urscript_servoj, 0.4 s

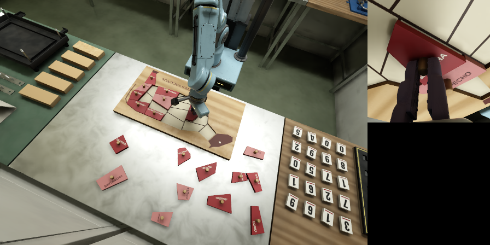R joints 13 31 27 111 -33 49 -125, 523 61 46, 0 0 -100, -66 -75 0, 10. Torso joints 415. Base. Camera 960 121 697, -48 -10 -87, -38 92 10
servoj([0.2231, 0.5480, 0.4722, 1.9416, -0.5812, 0.8545, -2.1858])
rq_move(218)
set_torso([0.415])
set_base([0.000, 0.000, 0.0000])

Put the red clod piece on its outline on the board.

servoj([0.2178, 0.5585, 0.4656, 1.9535, -0.5848, 0.8285, -2.1679])
rq_move(255)
